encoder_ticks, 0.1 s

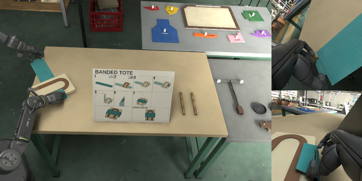R joints 42 39 -61 107 10 -53 95, 582 -79 35, 33 51 -80, 94 -27 21, 20, tips 15 17 90, 13 63 92, 5 37 62, -8 34 56, -18 33 50. L joints 96 54 -123 96 52 -38 67, 581 288 8, 0 -1 -100, -100 0 0, 32, tips 13 -9 92, 13 -70 92, 5 -37 62, -8 -34 55, -18 -33 50. Torso joints 657. Base. Camera 446 -974 1157, 38 49 -79, 83 -55 6
2526,2490,1358,3267,2160,1447,3134,20,15,17,90,13,63,92,5,37,62,-8,34,56,-18,33,50,3145,2667,644,3142,2644,1610,2806,32,13,-9,92,13,-70,92,5,-37,62,-8,-34,55,-18,-33,50,657,0,0,2048

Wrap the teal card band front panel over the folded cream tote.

2522,2487,1356,3263,2150,1450,3136,22,12,16,90,13,63,91,5,37,63,-8,34,56,-18,33,50,3137,2668,646,3145,2628,1610,2820,32,13,-8,92,13,-70,92,5,-37,63,-8,-34,56,-18,-33,50,657,0,0,2048
